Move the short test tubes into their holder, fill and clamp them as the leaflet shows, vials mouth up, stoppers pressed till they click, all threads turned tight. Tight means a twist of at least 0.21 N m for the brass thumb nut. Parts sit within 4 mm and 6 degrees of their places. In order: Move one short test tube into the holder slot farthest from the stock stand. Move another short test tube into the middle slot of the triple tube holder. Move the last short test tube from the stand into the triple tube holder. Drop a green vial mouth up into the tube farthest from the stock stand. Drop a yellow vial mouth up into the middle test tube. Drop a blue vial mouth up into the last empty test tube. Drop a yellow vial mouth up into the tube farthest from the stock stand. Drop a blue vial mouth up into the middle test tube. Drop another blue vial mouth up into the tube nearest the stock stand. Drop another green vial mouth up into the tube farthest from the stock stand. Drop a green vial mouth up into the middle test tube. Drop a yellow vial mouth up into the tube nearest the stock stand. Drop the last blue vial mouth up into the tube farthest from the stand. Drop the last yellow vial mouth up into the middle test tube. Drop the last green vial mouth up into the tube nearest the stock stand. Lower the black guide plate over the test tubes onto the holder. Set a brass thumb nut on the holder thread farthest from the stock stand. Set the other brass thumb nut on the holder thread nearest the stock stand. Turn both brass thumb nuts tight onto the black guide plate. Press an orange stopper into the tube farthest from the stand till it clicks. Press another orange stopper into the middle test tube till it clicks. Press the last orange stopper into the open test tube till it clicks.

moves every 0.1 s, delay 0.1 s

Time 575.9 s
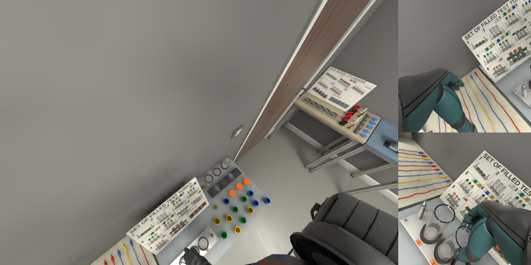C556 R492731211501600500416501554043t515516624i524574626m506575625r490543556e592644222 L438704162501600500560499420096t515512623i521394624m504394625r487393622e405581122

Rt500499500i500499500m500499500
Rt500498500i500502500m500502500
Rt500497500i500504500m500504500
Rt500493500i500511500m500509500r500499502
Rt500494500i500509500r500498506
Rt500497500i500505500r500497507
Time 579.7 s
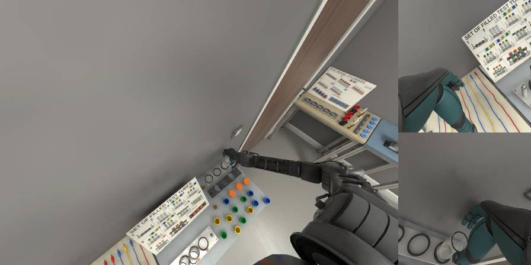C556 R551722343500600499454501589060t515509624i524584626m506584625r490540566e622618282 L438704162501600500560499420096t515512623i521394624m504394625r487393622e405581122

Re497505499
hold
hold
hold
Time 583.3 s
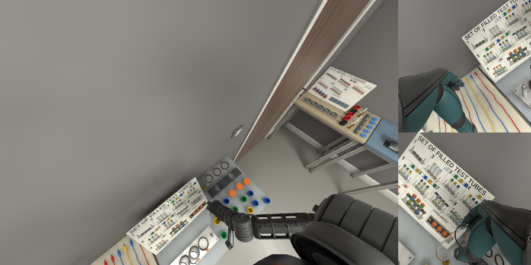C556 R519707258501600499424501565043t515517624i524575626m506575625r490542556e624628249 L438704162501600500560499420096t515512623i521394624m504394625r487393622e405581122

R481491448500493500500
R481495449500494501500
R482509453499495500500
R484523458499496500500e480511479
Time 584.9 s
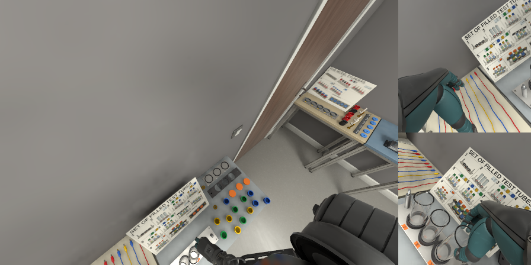C556 R506726222500600499416500554043t515517624i524575626m506575625r490542556e608638228 L438704162501600500560499420096t515512623i521394624m504394625r487393622e405581122

R500513500
R501512500
R500507500
R500502500
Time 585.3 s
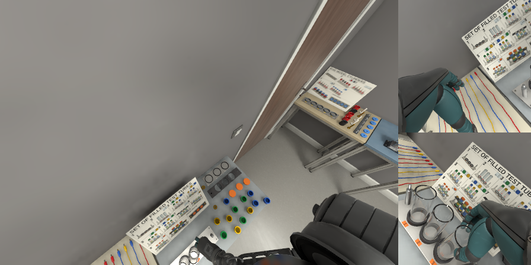C556 R506731222500600499416500554043t515517624i524575626m506575625r490542556e605639228 L438704162501600500560499420096t515512623i521394624m504394625r487393622e405581122

hold
hold
Rt500509499i499495499m500495499
Rt501500500i500499500m500499500
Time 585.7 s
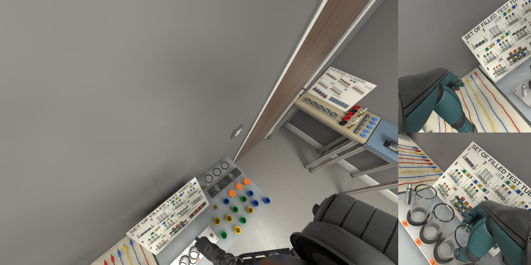C556 R506732222500600499416500554043t515517624i524575626m506575625r490542556e605640228 L438704162501600500560499420096t515512623i521394624m504394625r487393622e405581122

Rt500498500i500502500m500502500
Rt500496500i500505500m500504500
Rt500493500i500510500m500510500r500499502
Rt500494500m500508500r500499505
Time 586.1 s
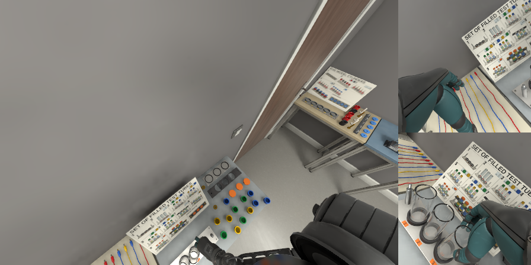C556 R506731222500600499416500554050t515513624i524578626m506578626r490542556e605640228 L438704162501600500560499420096t515512623i521394624m504394625r487393622e405581122

Rt500497500i500504500m500505500r500499507
Rm500501500r500499506
R500496500t500501500r500499505
R500487500
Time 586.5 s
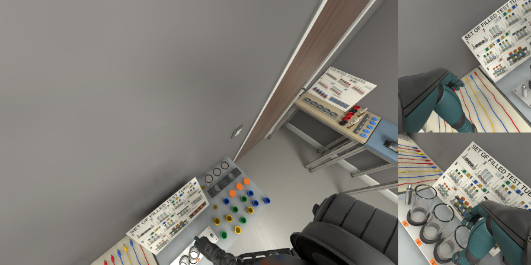C556 R506731222500600499416500554061t515509624i524584626m506584626r490540564e605640228 L438704162501600500560499420096t515512623i521394624m504394625r487393622e405581122

R502477501
R507470502
R519474506t500505500i500496500m500495500e524487510
R534486511e531482517
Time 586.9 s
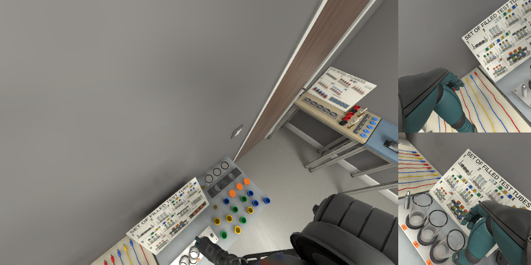C556 R508721223500600499416500554060t515510624i524584626m506584626r490540566e610637228 L438704162501600500560499420096t515512623i521394624m504394625r487393622e405581122

R544500515i500496500m500495500e532479519
R546510514t500503500e528479518
R543519513t500509499i499496499m500496499r500501498e521483516
R540527513t500501500i500499500m500500499r500500501
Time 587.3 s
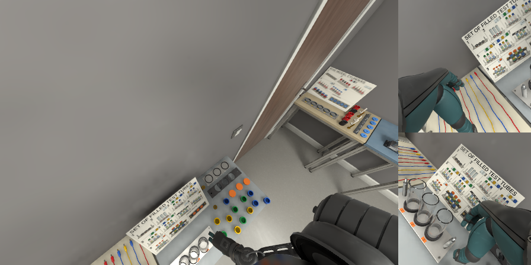C556 R526722229500600499416500554049t515515624i524580626m506579626r490540566e622629236 L438704162501600500560499420096t515512623i521394624m504394625r487393622e405581122

R532536510t500498500m500501500r500500501
R519543506
R508543503
R502539501
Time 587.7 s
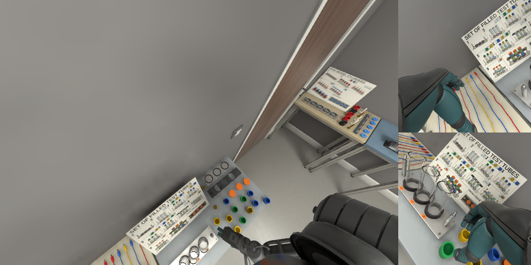C556 R538738233500600499416500554049t515515624i524579626m506579625r490540566e624627238 L438704162501600500560499420096t515512623i521394624m504394625r487393622e405581122

R501532500
R500523500
R500513500
hold
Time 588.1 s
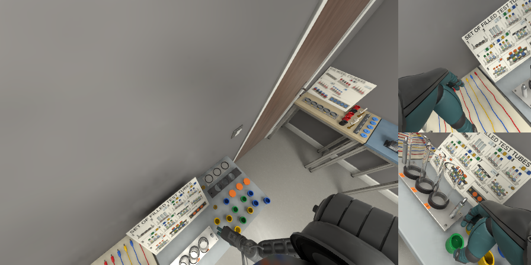C556 R538750233500600499416500554049t515515624i524579626m506579625r490540566e617633235 L438704162501600500560499420096t515512623i521394624m504394625r487393622e405581122

R500501500
hold
hold
R500505500
R500511500
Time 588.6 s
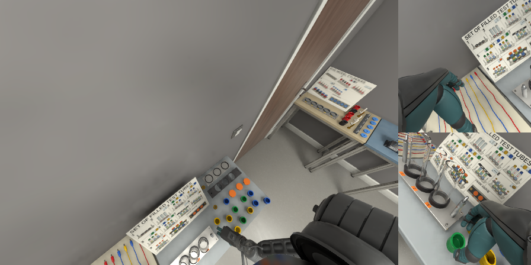C556 R538751233500600499416500554049t515515624i524579626m506579625r490540566e616634235 L438704162501600500560499420096t515512623i521394624m504394625r487393622e405581122

R500515500500500499500
R500516500t500505500i500495500m500495500
R500513500
R500507500t500505500i500494500m500495500
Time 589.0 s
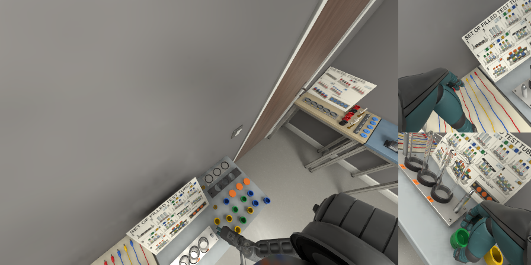C556 R538757233501600499416501554044t515517624i524576626m506576625r490540566e612637235 L438704162501600500560499420096t515512623i521394624m504394625r487393622e405581122

R501503499t500504500i500493500m500495500
Rt500504500i500494500m500495500
Rt499500500i500493500m500495500
Rt500502499i499497499m500499499
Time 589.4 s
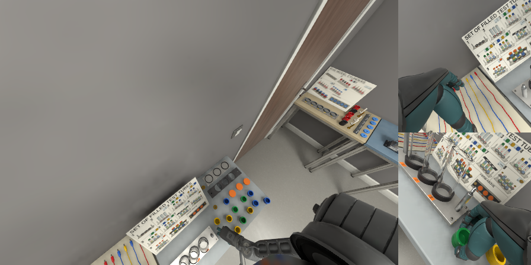C556 R538759232501600499416501554035t515520625i524570626m506571626r490540566e611638235 L438704162501600500560499420096t515512623i521394624m504394625r487393622e405581122

Rt501508499i499496499m500498499r500500498
R500499500t502515497i499496498m500497498r500500497
R500491500i499494498m500495498r500500497
R499481500t501514497i499492498m500494498r500500497e513491503
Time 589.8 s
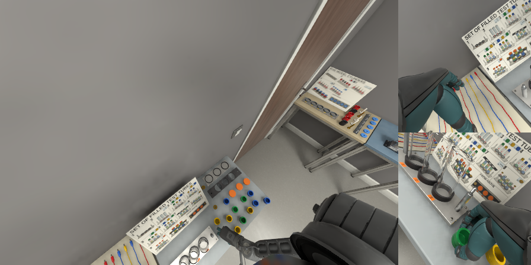C556 R538758232501600499416501554034t515521624i524570626m506571625r490540564e611638235 L438704162501600500560499420096t515512623i521394624m504394625r487393622e405581122

R498469499r500500497
R495461498r500500497
R493455495r500500497
R488452493500499500500
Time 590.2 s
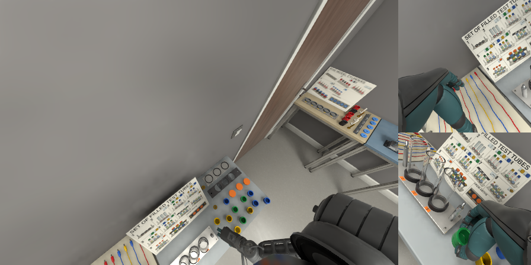C556 R537744232501600499416501554033t515522624i524570625m506570625r490540560e618632236 L438704162501600500560499420096t515512623i521394624m504394625r487393622e405581122

R479456489500498500500r500501497e510492501
R471462485500498501500e500500497
R464468481500497501500e491506491
R461473479500497500500r500501499e484511487
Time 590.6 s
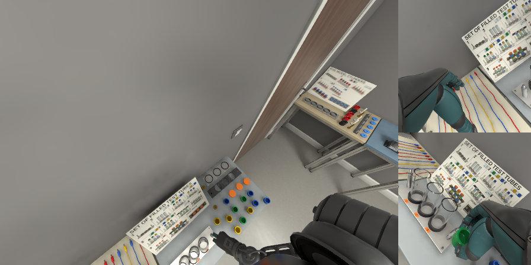C556 R527726226500600499414501552033t515522624i524570625m506570625r490541557e623628235 L438704162501600500560499420096t515512623i521394624m504394625r487393622e405581122

R457483478501496500500e476516485
R455492476500495500500e470519483
R454498475500495500500r500501499e465520483
R454501476500495500500
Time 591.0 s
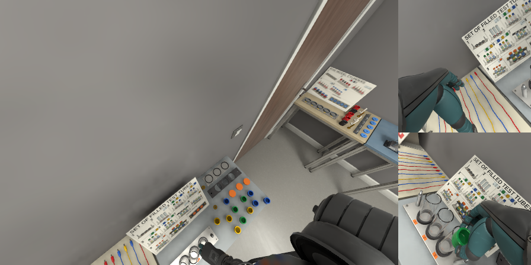C556 R509720217501600499411501546033t515522624i524570625m506570625r490542556e613635229 L438704162501600500560499420096t515512623i521394624m504394625r487393622e405581122

R454502476500496500500
R455502476500496501500
R460501478499496501500
R466502482499497500500
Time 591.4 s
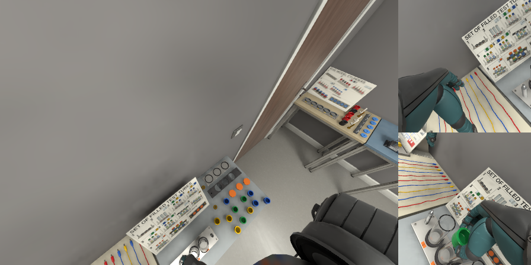C556 R489721206500600500408500540033t515522624i524570625m506570625r490543556e597642221 L438704162501600500560499420096t515512623i521394624m504394625r487393622e405581122

R474501487
R483500491500499500500
R492500496
hold
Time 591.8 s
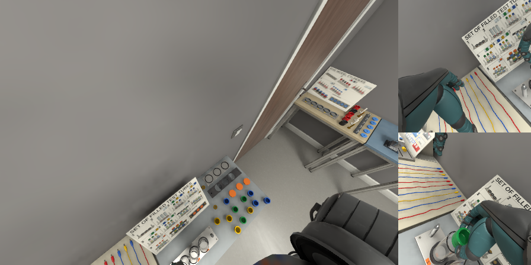C556 R480721201501600500407501538033t515522624i524570625m506570625r490543556e585644217 L438704162501600500560499420096t515512623i521394624m504394625r487393622e405581122

hold
hold
hold
R501506500
R501511500
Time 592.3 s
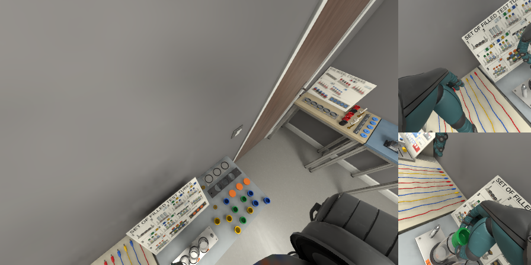C556 R479721201500600500408500538033t515522624i524570625m506570625r490543556e585644217 L438704162501600500560499420096t515512623i521394624m504394625r487393622e405581122

R500511500
R499508500t500510498i500494499m500496499
R500507500t500503500i500498500m500498500
R500505500t500499500i500501500m500501500
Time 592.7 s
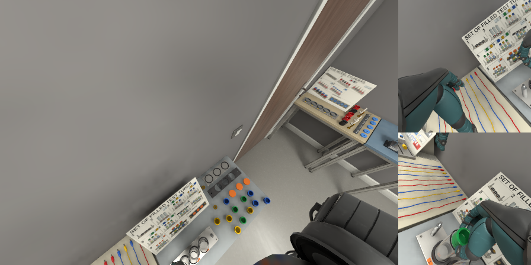C556 R479726201500600500408501538034t515522624i524570626m506571625r490543556e583644218 L438704162501600500560499420096t515512623i521394624m504394625r487393622e405581122

Rt500497500i499503500m500503500
R500499500t500495500i500505500m500505500
R502491502t500494500i500508500m500508500r500498504
R507485506500501500500t500496500m500505500r500497506e512499505
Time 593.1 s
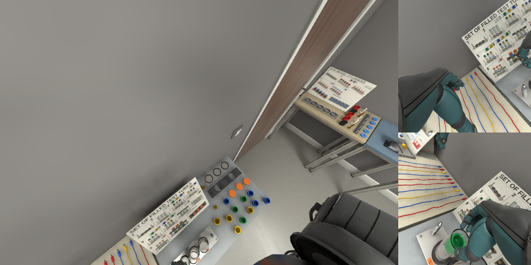C556 R480726201500600500408501538042t515517624i524574626m506575625r490543556e583645218 L438704162501600500560499420096t515512623i521394624m504394625r487393622e405581122

R518487517500503500500t500499500r500498508
R529493528500505500500i500501500
R536497535500506500500r500500504
R538499538500508500500
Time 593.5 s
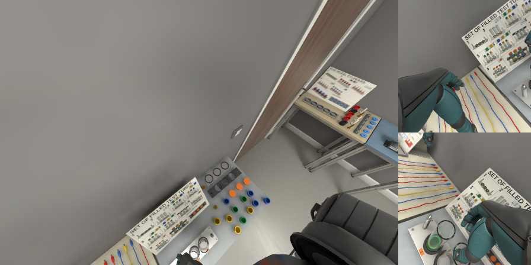C556 R488721210500600499410500543049t515515624i524579626m506579625r490540564e592643221 L438704162501600500560499420096t515512623i521394624m504394625r487393622e405581122

R539500539500509500500
R539501538500509500500r500500501e532488516
R539505538501509500500e529488517
R538510538501510500500
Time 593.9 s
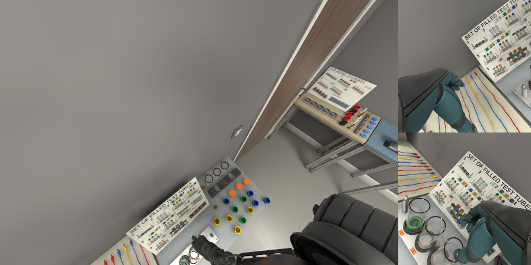C556 R505721226500600499416501554049t515515624i524579626m506579625r490540566e607638228 L438704162501600500560499420096t515512623i521394624m504394625r487393622e405581122

R535520534500509500500
R531530531500507499500
R527539527500505499500
R524542523501504500500
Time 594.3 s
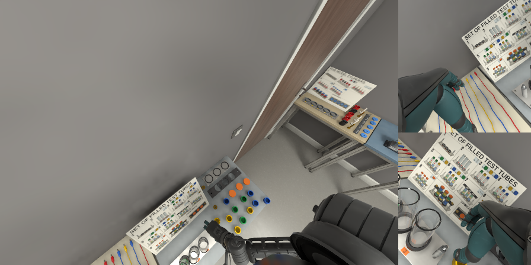C556 R519731241501600499423501564049t515515624i524579626m506579625r490540566e615634233 L438704162501600500560499420096t515512623i521394624m504394625r487393622e405581122

R520540520501504500500e492506505
R516535517500503500500
R512526513
R509517507500501500500
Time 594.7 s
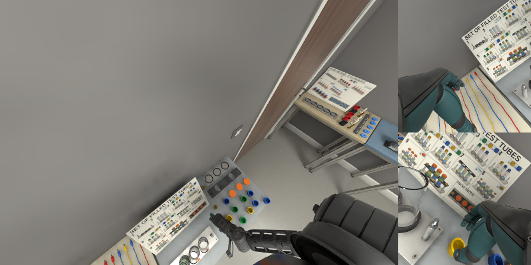C556 R528748249500600499426501567049t515515624i524579626m506579625r490540566e612637235 L438704162501600500560499420096t515512623i521394624m504394625r487393622e405581122

R504509503
R501503501
hold
hold
R500505500
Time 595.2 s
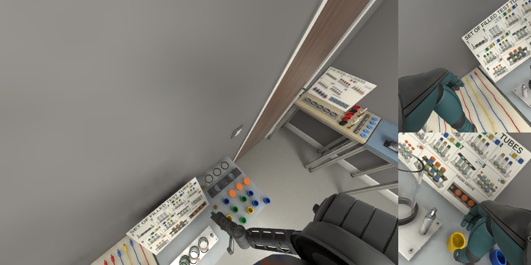C556 R529751250500600500426501568049t515515624i524579626m506579625r490540566e611638235 L438704162501600500560499420096t515512623i521394624m504394625r487393622e405581122

R500511500
R499515500
R499516500t500505500i500495500m500495500
R500513500
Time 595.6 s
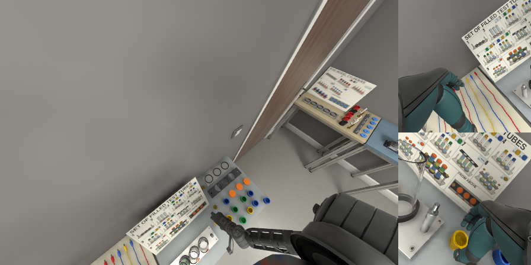C556 R529755250500600500426501568049t515515624i524579626m506579625r490540566e608639235 L438704162501600500560499420096t515512623i521394624m504394625r487393622e405581122

R501507500t500505500i500494500m500495500
R501503501t500504500i500494500m500495500
Rt500504500i500494500m500495500
Rt500500501i500494500m500495500
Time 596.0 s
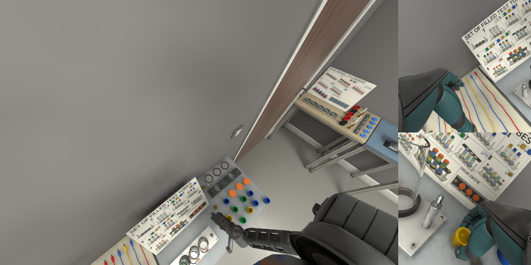C556 R529759250500600500426501568037t515520624i524572626m506573625r490540566e605641234 L438704162501600500560499420096t515512623i521394624m504394625r487393622e405581122

Rt500503499i499498499m500499499
Rt501509498i499497499m500498499r500500498
R500498500t501515497i499496499m500497499r500500497
R499490499i499494499m500495499r500500497
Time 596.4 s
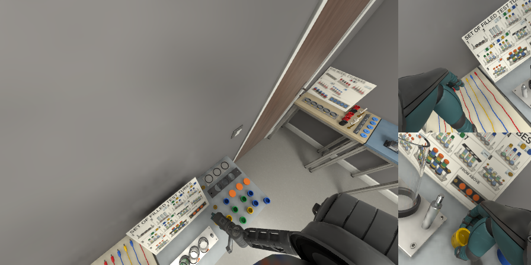C556 R529759250500600500426501568035t515520624i524570626m506571625r490540566e605641234 L438704162501600500560499420096t515512623i521394624m504394625r487393622e405581122

R498480498i499492498m500494498r500500497
R494468493500499500500i499491498m500493498r500500497
R489459488r500500497e519488501
R485454484500499500500t501513497r500500497
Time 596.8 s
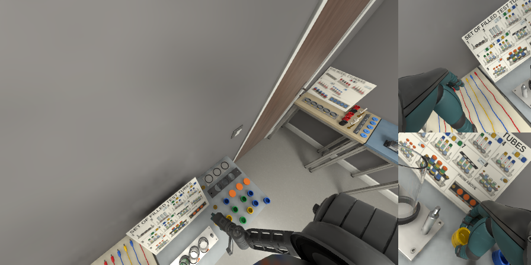C556 R528751249500600500426501567033t515522624i524570625m507571625r490540561e610638234 L438704162501600500560499420096t515512623i521394624m504394625r487393622e405581122

R483452482500498500500
R480454478500497500500r500501497
R477457476500496500500
R471466471500496500500e494503489
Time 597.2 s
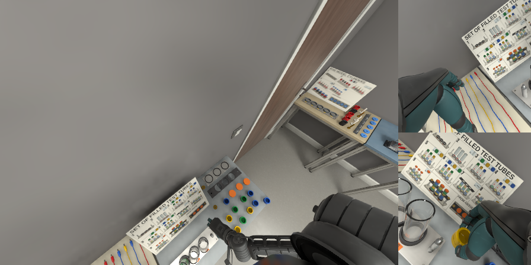C556 R521731241501600499424501565033t515522624i524570625m507570625r490540558e616633232 L438704162501600500560499420096t515512623i521394624m504394625r487393622e405581122

R467477465500495500500r500501499
R463489462500494500500
R463498461500494500500
R465502464500495500500r500501499
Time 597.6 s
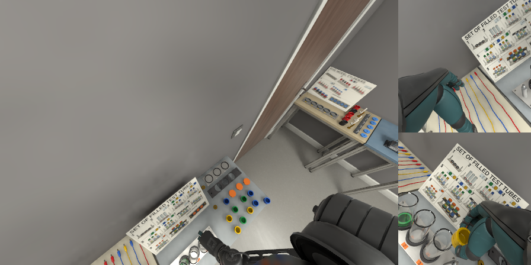C556 R507720227501600499420501559033t515522624i524570625m507570625r490542556e610636226 L438704162501600500560499420096t515512623i521394624m504394625r487393622e405581122

R470503468500496500500
R477503476499497501500
R485502485
R493501492500499500500
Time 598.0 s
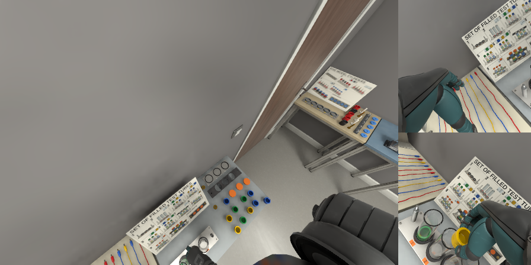C556 R494721214500600500416501554033t515522624i524570625m507570625r490543555e598640218 L438704162501600500560499420096t515512623i521394624m504394625r487393622e405581122

hold
hold
hold
hold
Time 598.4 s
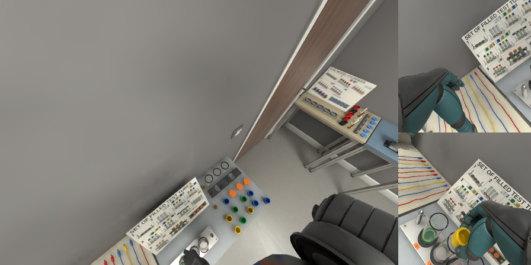C556 R493721211500600500416501554033t515522624i524570625m507570625r490543555e596640217 L438704162501600500560499420096t515512623i521394624m504394625r487393622e405581122

R500505501
R500510501e496503505
R500511500
R500509500t501510498i499495499m499496499
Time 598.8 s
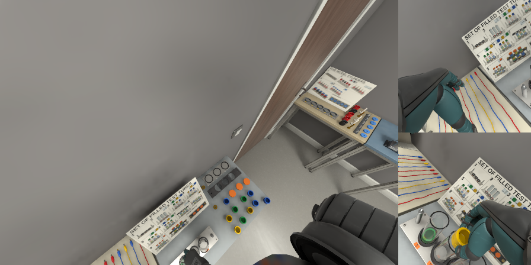C556 R493724212500600500416500554033t515522624i524570625m507570625r490543555e596641218 L438704162501600500560499420096t515512623i521394624m504394625r487393622e405581122

R501507499t500503500i500498500m500499500
R500505500t500499500i500501500m500501500
Rt500497500i500503500m501503500
R500500501t500495500i500505500m500505500
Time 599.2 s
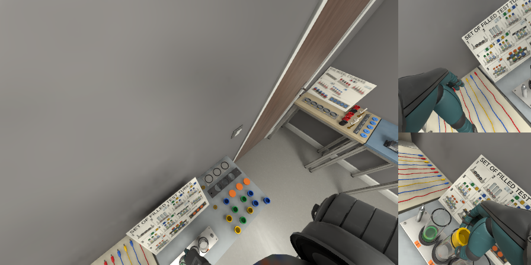C556 R493727212500600500416500554036t515520624i524571626m506571625r490543555e595641219 L438704162501600500560499420096t515512623i521394624m504394625r487393622e405581122

R504493504t500493500i500508500m500508500r500498505
R508488509500501500500t500496500m500506500r500498507
R517489520500504500500i500503500m500503500r500498508
R525494530500505500500r500499505
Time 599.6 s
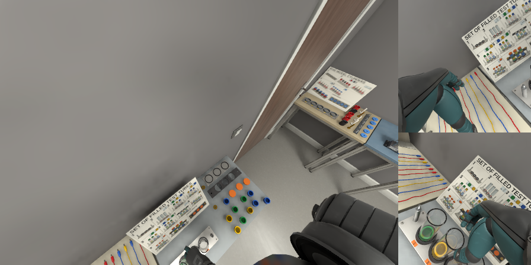C556 R495723214500600500416500555050t514514624i524579626m507579625r490541561e597641219 L438704162501600500560499420096t515512623i521394624m504394625r487393622e405581122

R531499537500507500500r500500503
R532502540500509500500r500500502e525492517
R532507541500510500500
R532513541501510500500
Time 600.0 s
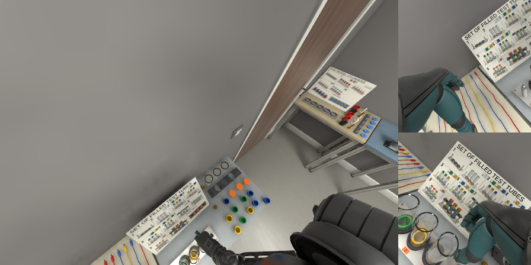C556 R508723230500600499423501564050t514514624i524579626m507579625r490540565e608637225 L438704162501600500560499420096t515512623i521394624m504394625r487393622e405581122

R532519538500510500500
R531522537500510500500
R531523538500511500500e508497512
R531523537500511500500
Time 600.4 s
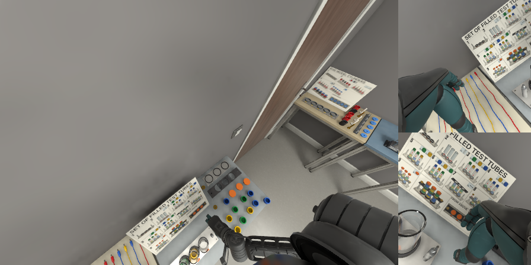C556 R521731247500600499434501575050t514514624i524579626m507579625r490540566e614634230 L438704162501600500560499420096t515512623i521394624m504394625r487393622e405581122

R530523538501510499500
R530523537501509499500
R530522537500508500500
R531522537500508500500e502501513
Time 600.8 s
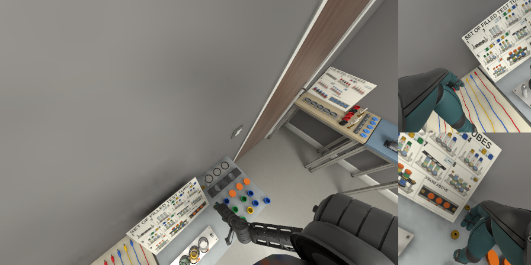C556 R534742263501600499445501584050t515514624i524579626m507579625r490540566e616634234 L438704162501600500560499420096t515512623i521394624m504394625r487393622e405581122

R527520534500507500500
R523517528500505500500
R517513521500503500500
R512509514500502500500
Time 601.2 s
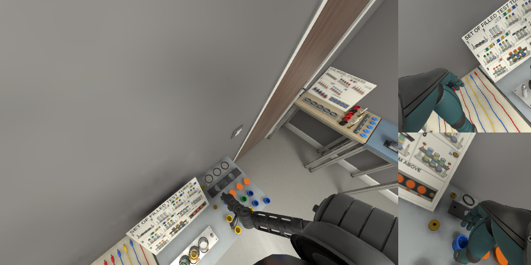C556 R545750277500600499453501588050t514514624i524579626m507579625r490540566e616634239 L438704162501600500560499420096t515512623i521394624m504394625r487393622e405581122

R506504507
hold
hold
hold
R499506499
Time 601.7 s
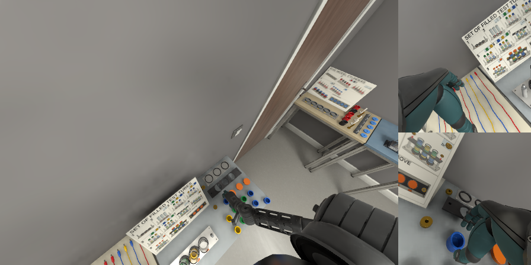C556 R548751279500600499454501589050t515514624i524579626m507579625r490540566e616635240 L438704162501600500560499420096t515512623i521394624m504394625r487393622e405581122

R499511499
R499515500
R500516500t500505500i500494500m500495500
R500513500
